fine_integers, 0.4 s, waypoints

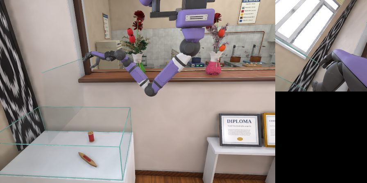R 665 -58 1395, 74 6 -67, 67 -9 74, 50, tips 15 15 122, 21 80 123, 4 80 123, -12 81 119, -28 82 106. Base. Camera 198 935 1568, 12 -93 -36, -99 -11 -3
66518,-5798,139469,18133,16985,8720,4975,1503,1516,12182,2108,7992,12333,402,7991,12280,-1232,8071,11945,-2810,8221,10632,0,0,0

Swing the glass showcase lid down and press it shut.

74548,-2996,143865,17597,18127,7390,5061,1516,1481,12186,2108,7998,12331,399,8011,12283,-1236,8011,11943,-2803,8227,10679,25,3,0
